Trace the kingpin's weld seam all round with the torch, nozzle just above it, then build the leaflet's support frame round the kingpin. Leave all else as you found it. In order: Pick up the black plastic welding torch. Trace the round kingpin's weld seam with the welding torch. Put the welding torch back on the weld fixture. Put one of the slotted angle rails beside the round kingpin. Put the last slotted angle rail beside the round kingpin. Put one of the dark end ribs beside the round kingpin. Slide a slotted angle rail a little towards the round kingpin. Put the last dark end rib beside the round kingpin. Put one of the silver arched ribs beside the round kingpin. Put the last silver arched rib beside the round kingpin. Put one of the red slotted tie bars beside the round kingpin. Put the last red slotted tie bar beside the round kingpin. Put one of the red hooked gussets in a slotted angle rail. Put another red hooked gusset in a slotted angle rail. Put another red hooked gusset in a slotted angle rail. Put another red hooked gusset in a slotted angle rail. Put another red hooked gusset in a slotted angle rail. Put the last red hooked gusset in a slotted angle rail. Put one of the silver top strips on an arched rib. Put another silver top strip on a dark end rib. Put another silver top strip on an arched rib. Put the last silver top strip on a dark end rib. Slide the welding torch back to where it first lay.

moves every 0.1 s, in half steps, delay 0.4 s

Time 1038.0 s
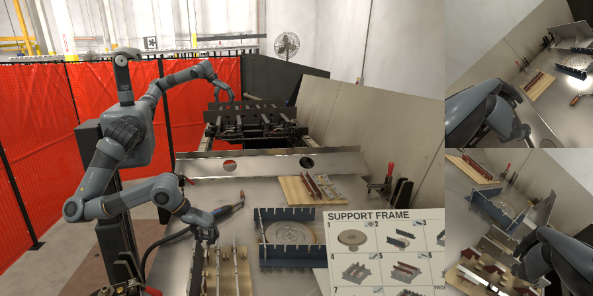C520 R477641412500600499600500498014t516532623i525562625m506562625r487541566e372618432 L501559594500600500402500522045t517484623i526422625m506423625r485422621e400537639

hold
R500500500
hold
R497500497
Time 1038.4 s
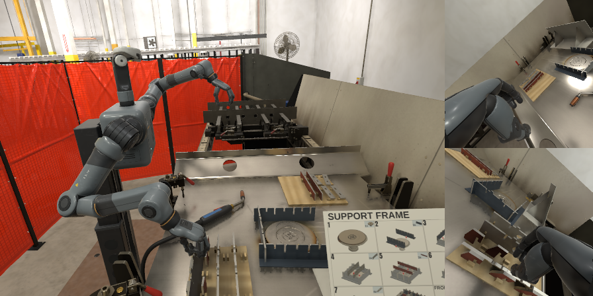C520 R471648407500600499600500497014t516532623i525562625m506562625r487541566e365616437 L501559594500600500402500522045t517484623i526422625m506423625r485422621e400537639

R493500488499500496500
R485500476499498490500
R479500466500498487500
R474500459500498484500
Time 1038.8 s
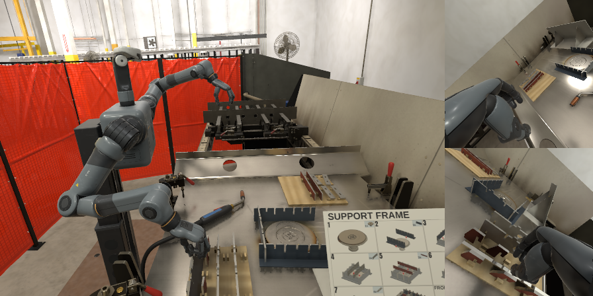C520 R471649407500600499600500497014t516532623i525562625m506562625r487541566e365616437 L501559594500600500402500522045t517484623i526422625m506423625r485422621e400537639

R476500462498498486500
R481500471498498488500
R490500485
hold
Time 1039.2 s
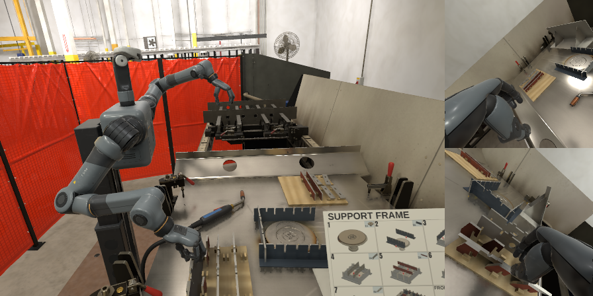C520 R468649401508600498600492498014t516532623i525562625m506562625r487541566e362614439 L501559594500600500402500522045t517484623i526422625m506423625r485422621e400537639

hold
hold
hold
R504514499
